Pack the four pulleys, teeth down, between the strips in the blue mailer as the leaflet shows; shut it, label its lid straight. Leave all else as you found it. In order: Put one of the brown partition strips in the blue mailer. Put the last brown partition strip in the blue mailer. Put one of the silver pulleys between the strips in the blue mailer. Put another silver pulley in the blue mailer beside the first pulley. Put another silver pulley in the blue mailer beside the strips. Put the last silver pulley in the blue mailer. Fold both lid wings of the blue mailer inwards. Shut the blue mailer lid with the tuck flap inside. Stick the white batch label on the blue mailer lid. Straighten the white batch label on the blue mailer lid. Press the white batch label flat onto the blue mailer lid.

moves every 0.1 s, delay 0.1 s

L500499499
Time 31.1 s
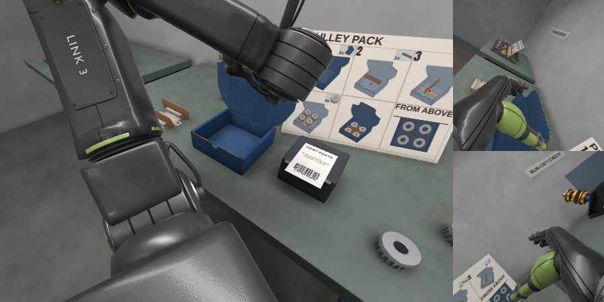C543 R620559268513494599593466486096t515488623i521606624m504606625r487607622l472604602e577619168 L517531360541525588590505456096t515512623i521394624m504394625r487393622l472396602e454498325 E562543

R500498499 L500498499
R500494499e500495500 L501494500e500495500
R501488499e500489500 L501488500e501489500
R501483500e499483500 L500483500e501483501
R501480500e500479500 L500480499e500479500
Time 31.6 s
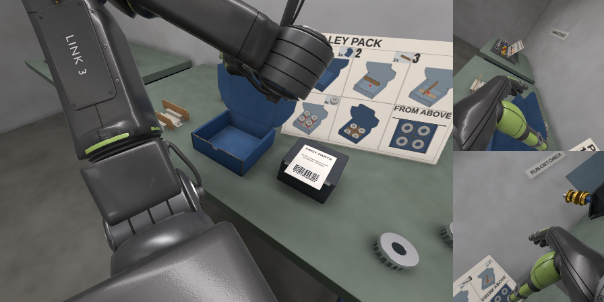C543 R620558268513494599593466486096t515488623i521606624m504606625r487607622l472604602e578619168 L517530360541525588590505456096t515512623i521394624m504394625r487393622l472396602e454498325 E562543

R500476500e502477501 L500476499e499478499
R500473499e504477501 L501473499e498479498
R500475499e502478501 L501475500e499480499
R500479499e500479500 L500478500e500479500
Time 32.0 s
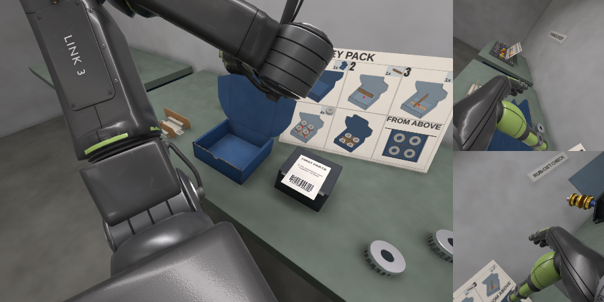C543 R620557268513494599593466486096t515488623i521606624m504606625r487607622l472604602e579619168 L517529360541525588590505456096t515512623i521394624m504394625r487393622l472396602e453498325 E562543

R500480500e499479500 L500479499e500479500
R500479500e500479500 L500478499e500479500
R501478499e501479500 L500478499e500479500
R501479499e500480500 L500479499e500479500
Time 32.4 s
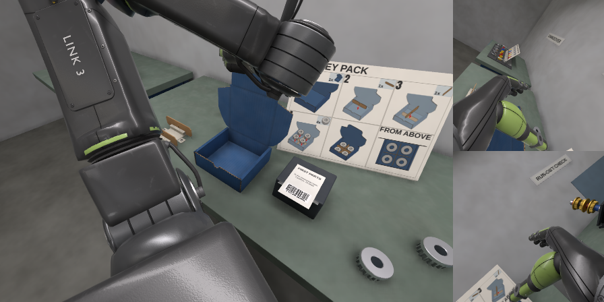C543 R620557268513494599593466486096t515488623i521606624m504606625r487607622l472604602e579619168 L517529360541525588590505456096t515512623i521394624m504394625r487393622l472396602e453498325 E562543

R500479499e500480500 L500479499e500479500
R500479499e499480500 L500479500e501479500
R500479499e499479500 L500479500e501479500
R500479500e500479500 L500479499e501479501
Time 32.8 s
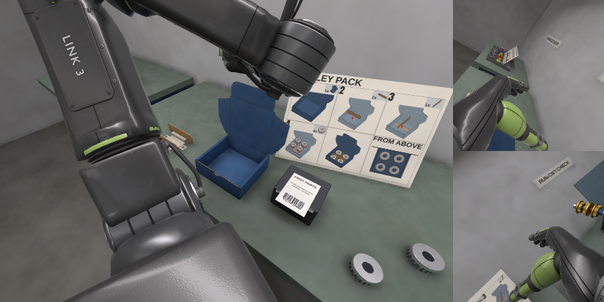C543 R620557268513494599593466486096t515488623i521606624m504606625r487607622l472604602e579619168 L517529360541525588590505456096t515512623i521394624m504394625r487393622l472396602e453498325 E562543

R500479500e500479500 L500478499e501479501
R500478499e500479500 L500477499e500479500
R500478499e500479500 L500477499e500479499
R500478499e500479500 L500478499e501479500
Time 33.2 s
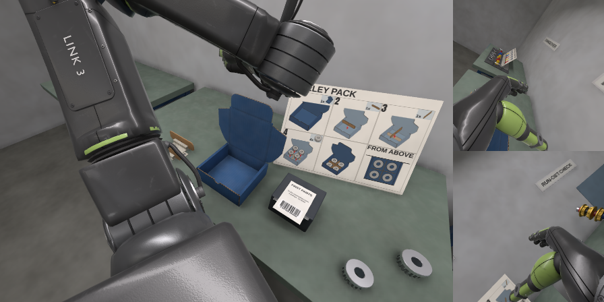C543 R620557268513494599593466486096t515488623i521606624m504606625r487607622l472604602e578619168 L517529360541525588590505456096t515512623i521394624m504394625r487393622l472396602e453498325 E562543

R500478499e500479500 L500478499e501479500
R500478499e500479500 L500478499e500479500
R499480499e498481499 L500481499e501479501
R499485499e495483498 L500485499e503480503
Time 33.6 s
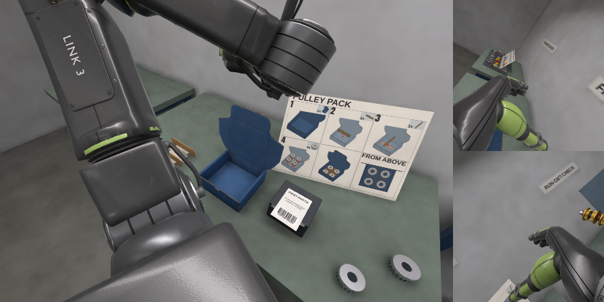C543 R620557268513494599593466486096t515488623i521606624m504606625r487607622l472604602e578619168 L517529360541525588590505456096t515512623i521394624m504394625r487393622l472396602e453498325 E562543

R500491499e496489498 L499491499e502486502
R500496499 L499496499
hold
hold
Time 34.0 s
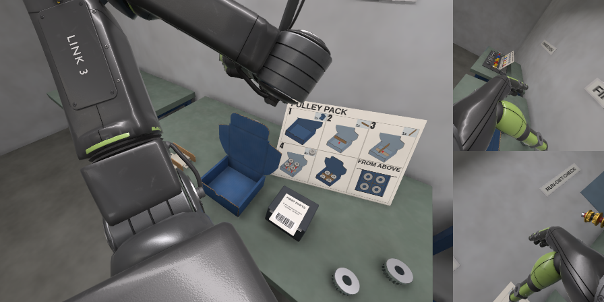C543 R620559268513495599593466486096t515488623i521606624m504606625r487607622l472604602e577620168 L517531360541525588590505456096t515512623i521394624m504394625r487393622l472396602e454498325 E562543

hold
hold
hold
L500500499499500500500
L501504499497501499500
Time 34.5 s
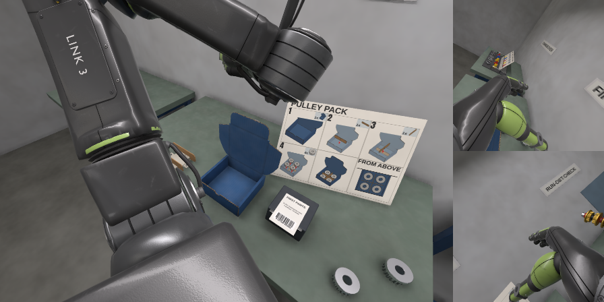C543 R620559268513494599593466486096t515488623i521606624m504606625r487607622l472604602e577619168 L517531360541525588590505456096t515512623i521394624m504394625r487393622l472396602e454498325 E562543

L502509499494501498500e499502502
L503515499491502498500e498502502
L504520498488503497500e497503503
L505525496485503495500e496505504
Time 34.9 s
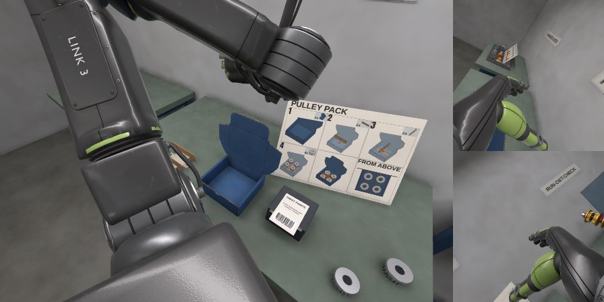C543 R620559268513494599593466486096t515488623i521606624m504606625r487607622l472604602e577619168 L518537360544533583589498454096t515512623i521394624m504394625r487393622l472396602e453499326 E562543

L507530493481503494500e496506505
L509533489478503492500e496507505
L510536484475503490500e495508506
L512538479473502489500e495509507
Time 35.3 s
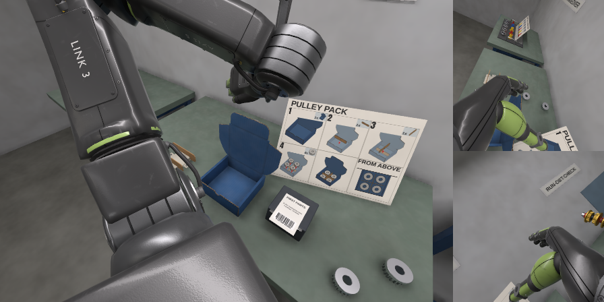C543 R620559268513494599593466486096t515488623i521606624m504606625r487607622l472604602e577619168 L522552356551551569586475455096t515512623i521394624m504394625r487393622l472396602e452501328 E562543

L515537473470502487500e494511508
L517535466467501485500e493512508
L520530459465499483500e493513509
L523523453463497481500e494514509
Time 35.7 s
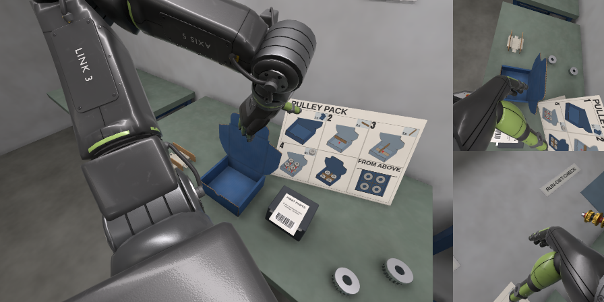C543 R620559268513494599593466486096t515488623i521606624m504606625r487607622l472604602e577619168 L529569342564565541576441474096t515512623i521394624m504394625r487393622l472396602e450505331 E562543

L526514448460495480500e493516510
L529503446457492478500e493517511
L532491448456489478500e493518512
L533478453455487477500e494520511
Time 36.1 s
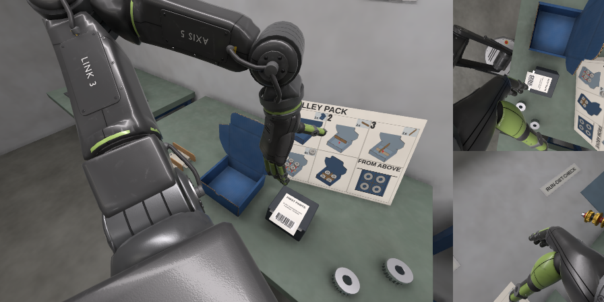C543 R620559268513494599593466486096t515488623i521606624m504606625r487607622l472604602e577620168 L542573319581558511554420526096t515512623i521394624m504394625r487393622l472396602e448511335 E562543

L534467460454484478500e493521512
L534456471452481479500e494522512
L532450485451478480500e495523512
L530447500451475482500e495524512
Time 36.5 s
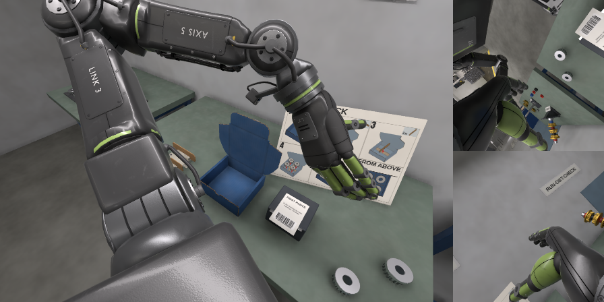C543 R620558268513494599593466486096t515488623i521606624m504606625r487607622l472604602e577619168 L557557304594535503517449584096t515512623i521394624m504394625r487393622l472396602e446518339 E562543

L527448515450473484500e496523511
L522454530450472486500e497524510
L517460542451471489500
L511471550453471492500
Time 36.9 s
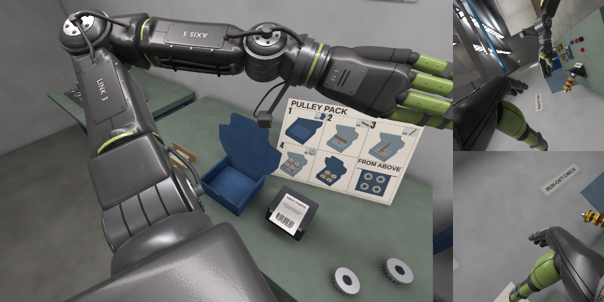C543 R620559268513494599593466486096t515488623i521606624m504606625r487607622l472604602e577619168 L568537313594525523472521594096t515512623i521394624m504394625r487393622l472396602e444526343 E562543

L505483554455471495500e499522508
L499495555456472498500e499522507
L494506551460473501500e500522507
L489510544464474503500e501520506
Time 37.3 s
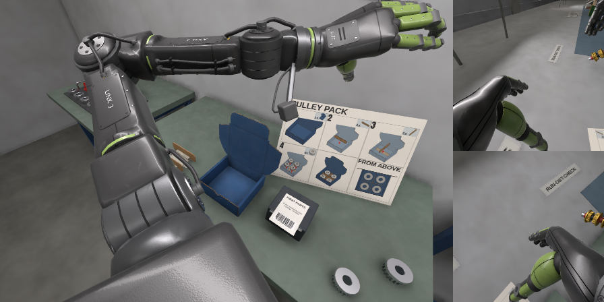C543 R620559268513494599593466486096t515488623i521606624m504606625r487607622l472604602e577619168 L570532337582543539443570542096t515512623i521394624m504394625r487393622l472396602e443535346 E562543

L485512533468478505500e501518505
L482515523472481508500e501515504
L479518514475484510500e501514503
L478522506476487512500e500514503
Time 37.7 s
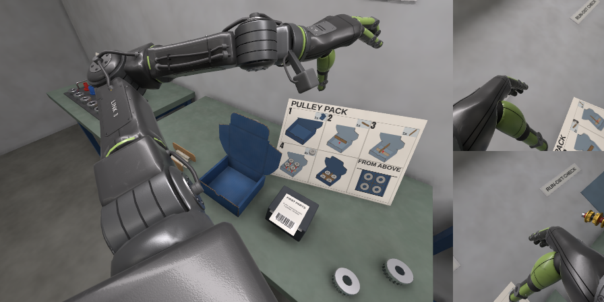C543 R620559268513495599593466486096t515488623i521606624m504606625r487607622l472604602e577619167 L563540351563569536430571488096t515512623i521394624m504394625r487393622l472396602e444543349 E562543

L478522499478490513500e501512503
L477523493480493515500e502509502
L477521488481496515500
L477520484483498515500
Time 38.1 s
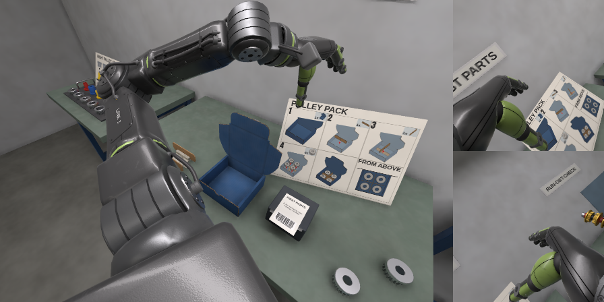C543 R620558268513495599593466486096t515488623i521606624m504606625r487607622l472604602e577619168 L553551350543589518422546458096t515512623i521394624m504394625r487393622l472396602e445550350 E562543

L478516482485500514500
L479514482487502513500
L480511483489502512500
L482509484491502511500
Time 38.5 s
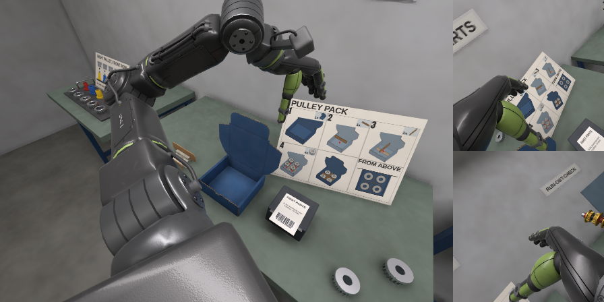C543 R620558268513494599593466486096t515488623i521606624m504606625r487607622l472604602e578619168 L543559343524597497415520451096t515512623i521394624m504394625r487393622l472396602e446554351 E562543

L484507485493503509500
L487505488494503507500
L489503491495502506500
L492501493497502504500
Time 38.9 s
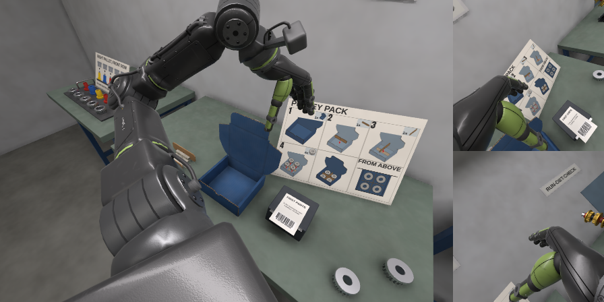C543 R620558268513494599593466486096t515488623i521606624m504606625r487607622l472604602e577619168 L536562337511598487412504453096t515512623i521394624m504394625r487393622l472396602e447556351 E562543

L496500495499501502500
hold
hold
hold
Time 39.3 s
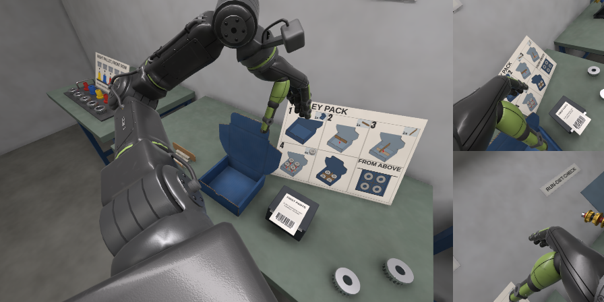C543 R620558268513495599593466486096t515488623i521606624m504606625r487607622l472604602e577619168 L534563336508598485411500454096t515512623i521394624m504394625r487393622l472396602e447556351 E562543

hold
hold
L499498497
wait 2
L500498498
R500500498
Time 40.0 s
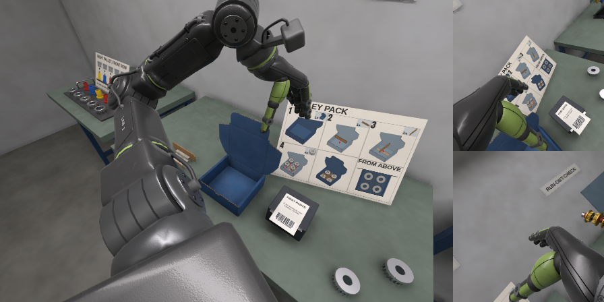C543 R620558268513494599593466486096t515488623i521606624m504606625r487607622l472604602e577619168 L534563336508598485411500454096t515512623i521394624m504394625r487393622l472396602e447556351 E562543

R501504497498500500500
R504510496496500501500e497500493
R507516494493500501500e495500491
R509522491490499501500e495500486
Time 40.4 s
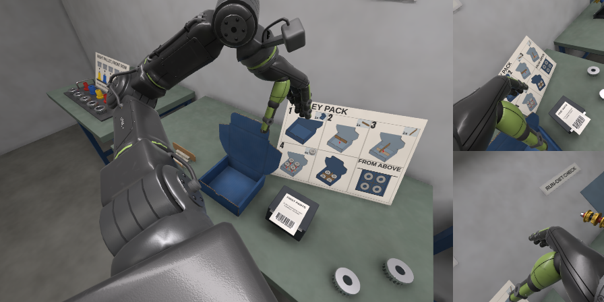C543 R621561268513498599593466487096t515488623i521606624m504606625r487607622l472604602e577619166 L534563336508598485411500454096t515512623i521394624m504394625r487393622l472396602e446556351 E562543

R510528488488499502500e495499481
R510532485487498502500e494498478
R509535482485497502500e492497476
R508536478485496502500e491495474
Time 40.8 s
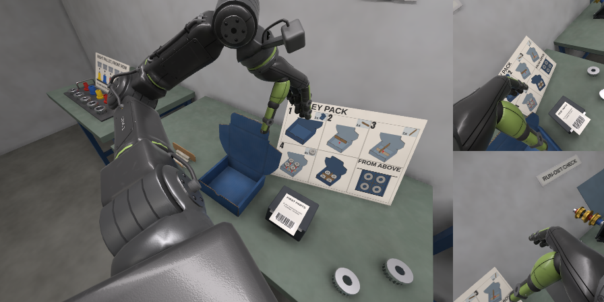C543 R625574263511515598594467495096t515488623i521606624m504606625r487607622l472604602e574619159 L534563335508598485411500454096t515512623i521394624m504394625r487393622l472396602e446556351 E562543

R507536475485495501500e491493472
R505535473485494500500e491491471
R502531471486493500500e491489471
R500526470487492500500e491487471
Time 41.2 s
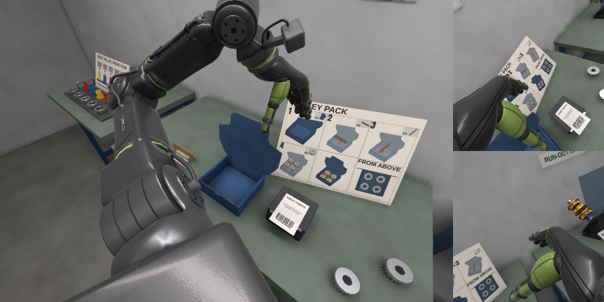C543 R627591253503537593595470509096t515488623i521606624m504606625r487607622l472604602e570616147 L534563336508598485411500454096t515512623i521394624m504394625r487393622l472396602e447556351 E562543

R499521470489491499500e492486473
R498517471491491498500e492484474
R498512472493492497500e493483475
R498507474494492497500e494483478
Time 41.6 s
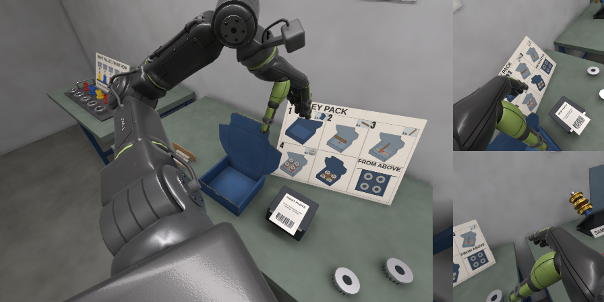C543 R627602241492552585592471526096t515488623i521606624m504606625r487607622l472604602e566610135 L534563336508598485411500454096t515512623i521394624m504394625r487393622l472396602e447556352 E562543

R498503477495493497500e495484481
R498500480497494496500
R498498483498494496500
R499497486499495497500e498487489
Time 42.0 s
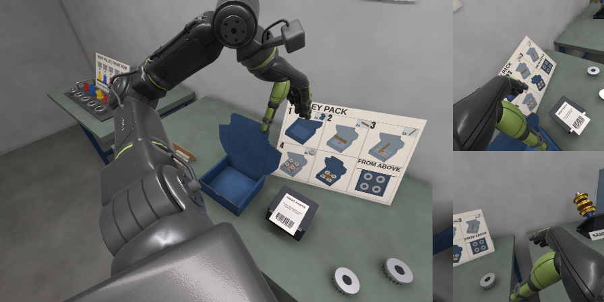C543 R626604230487559580587469537096t515488623i521606624m504606625r487607622l472604602e563603127 L534563336508598485411500454096t515512623i521394624m504394625r487393622l472396602e447556352 E562543

R499496489499497498500e499489491
R499497492499498498500e499492494
R499498495e499496496
R500499498500499499500e500498499
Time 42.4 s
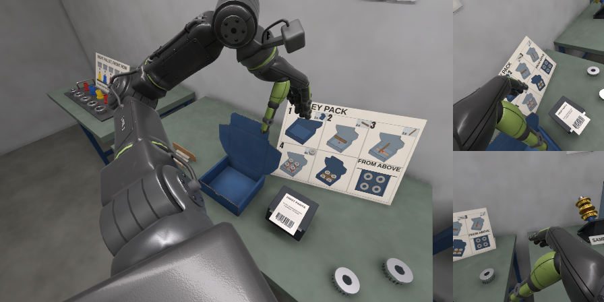C543 R625603225485560578584466542096t515488623i521606624m504606625r487607622l472604602e563599123 L534563336508598485411500454096t515512623i521394624m504394625r487393622l472396602e447556352 E562543

hold
hold
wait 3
R499498499
hold
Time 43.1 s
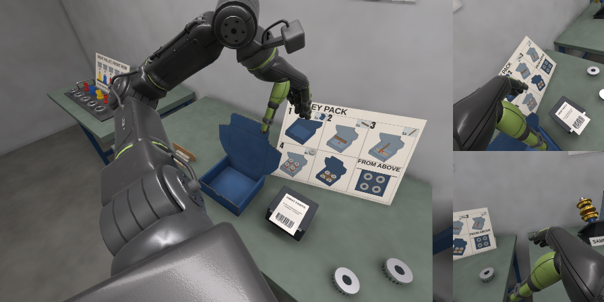C543 R625603225485561578583466543096t515488623i521606624m504606625r487607622l472604602e563598122 L534563336508598485411500454096t515512623i521394624m504394625r487393622l472396602e447556352 E562543

hold
hold
B499504503
B496512510
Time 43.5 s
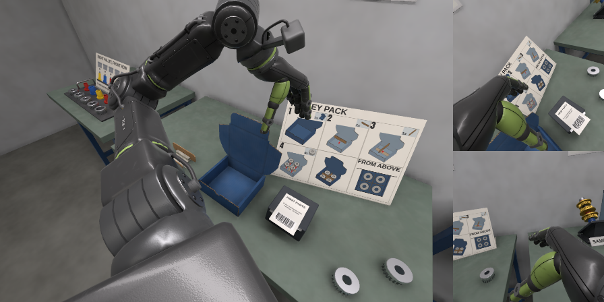C543 R625603225485561578583466543096t515488623i521606624m504606625r487607622l472604602e562598122 L534563336508598485411500454096t515512623i521394624m504394625r487393622l472396602e447556352 E562543

B492523519
B487533527
B484543535
B481550541
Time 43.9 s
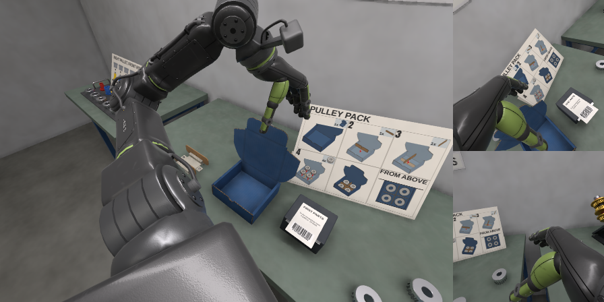C542 R624604225484560578583466543096t515488623i521606624m504606625r487607622l472604602e561598121 L533563336508599485411500454096t515512623i521394624m504394625r487393622l472396602e449557352 E562543

R498498501500500500500 B479555545
B477558548
B477559549
B477559549
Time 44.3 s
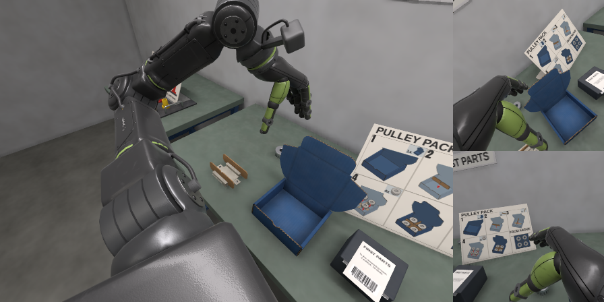C543 R625603225484560578583466543096t515488623i521606624m504606625r487607622l472604602e563598118 L534563335508598485411500454096t515512623i521394624m504394625r487393622l472396602e451556350 E562543

B478557547
B480553543
B483546537
B486537531
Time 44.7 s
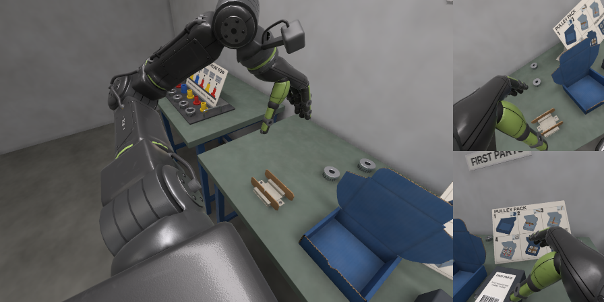C543 R625603224484561578583466543096t515488623i521606624m504606625r487607622l472604602e564598118 L534563335508598484411500454096t515512623i521394624m504394625r487393622l472396602e451556350 E562543

B490527523
B494516514
B498506505
hold
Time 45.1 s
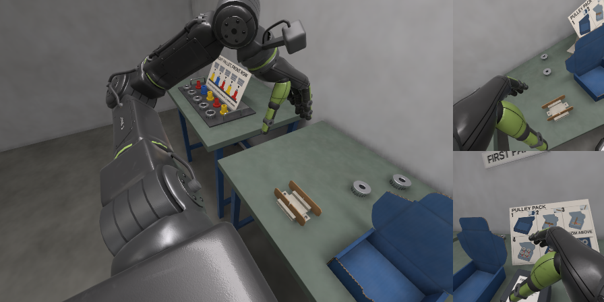C543 R626603224485561578583466543096t515488623i521606624m504606625r487607622l472604602e564598121 L534563335509598485411500454096t515512623i521394624m504394625r487393622l472396602e448555350 E562543

hold
hold
hold
hold
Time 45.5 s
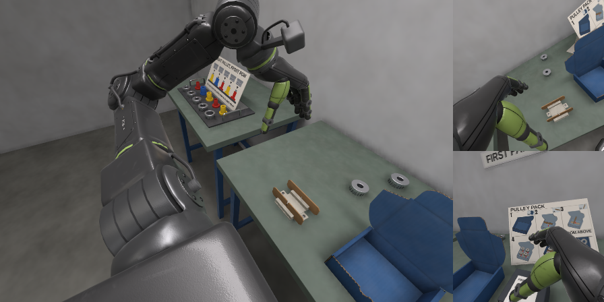C543 R625603225484560578583466543096t515488623i521606624m504606625r487607622l472604602e562598123 L534563336508599485411500454096t515512623i521394624m504394625r487393622l472396602e446556352 E562543

hold
hold
hold
E497500
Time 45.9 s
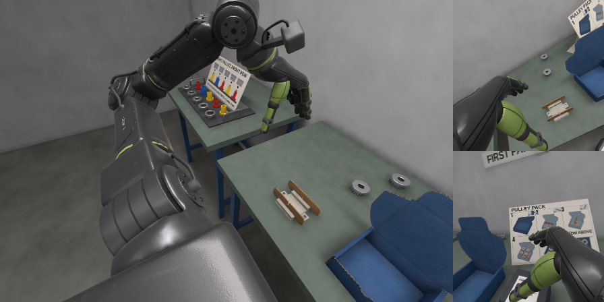C543 R625603225484560578583466543096t515488623i521606624m504606625r487607622l472604602e563598122 L534563336508598485411500454096t515512623i521394624m504394625r487393622l472396602e447556352 E562543

E482503
E454507
E419511
E388515
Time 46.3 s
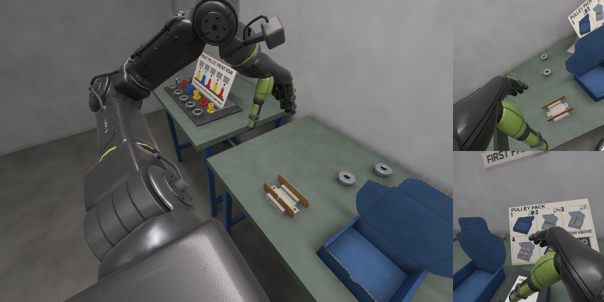C544 R625603238476560576578466552096t515488623i521606624m504606625r487607622l472604602e574598130 L522562339510598486417500445096t515512623i521394624m504394625r487393622l472396602e434556345 E556544

E367519
E357520
E361520
E378517
